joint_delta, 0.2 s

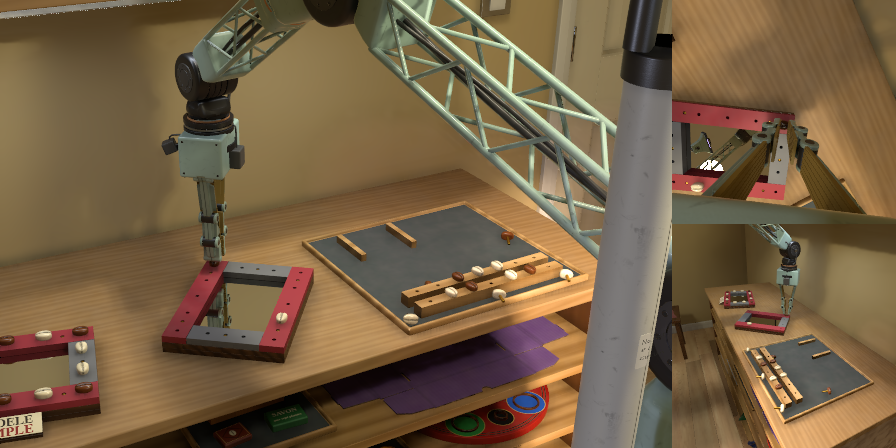R joints -9 65 60 0 55 -42, 1037 153 852, 0 0 -100, 78 -63 0, 14. Torso joints 159. Camera -497 745 1681, 79 -44 -43, -48 -88 1

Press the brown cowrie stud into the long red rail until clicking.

R500501495500505500486
